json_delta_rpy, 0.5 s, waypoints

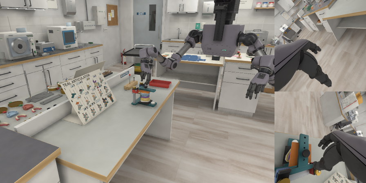R 653 -338 198, 23 -22 -95, 44 89 -10, 54, tips 15 14 124, 24 83 126, 5 83 125, -11 40 66, -27 38 59. L 470 360 214, 1 0 -100, -98 17 -1, 96, tips 15 10 124, 26 -103 125, 5 -104 125, -11 -40 66, -27 -37 59. Base. Camera 1729 465 650, -72 -58 -37, -63 78 0

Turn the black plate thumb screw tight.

{"right": {"position": {"x": -24.5, "y": 1.3, "z": -17.9}, "rotation": {"roll": 14.0, "pitch": 12.8, "yaw": 17.0}, "grip": 0.43, "thumb": {"thumb_x": 0.0, "thumb_y": 3.0, "thumb_z": 0.0}, "index": {"index_x": -0.3, "index_y": -8.5, "index_z": 0.1}, "middle": {"middle_x": 0.0, "middle_y": -8.9, "middle_z": 0.0}, "ring": {"ring_x": -0.1, "ring_y": 0.0, "ring_z": -0.5}, "little": {"little_x": -0.4, "little_y": 0.4, "little_z": 0.4}}, "left": {"position": {"x": -0.3, "y": -0.1, "z": -0.2}, "rotation": {"roll": 0.0, "pitch": 0.1, "yaw": 0.0}, "thumb": {"thumb_x": 0.1, "thumb_y": 0.1, "thumb_z": 0.1}, "index": {"index_x": 0.1, "index_y": 0.0, "index_z": 0.0}, "middle": {"middle_x": 0.0, "middle_y": -0.5, "middle_z": 0.0}, "ring": {"ring_x": -0.1, "ring_y": 0.0, "ring_z": 0.1}, "little": {"little_x": -0.4, "little_y": -0.4, "little_z": -0.4}}}
